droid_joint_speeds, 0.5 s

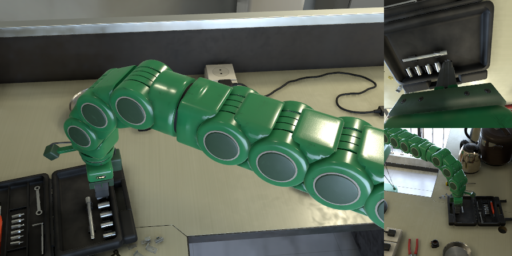R joints -67 29 3 0 0 29 139, 465 785 36, 4 7 -100, 98 19 5, 0. Camera -129 637 759, 73 -6 -68, -8 -100 0

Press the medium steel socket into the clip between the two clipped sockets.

[-0.03, -0.12, -0.01, 0.12, -0.05, 0.00, 0.06, 0.23]
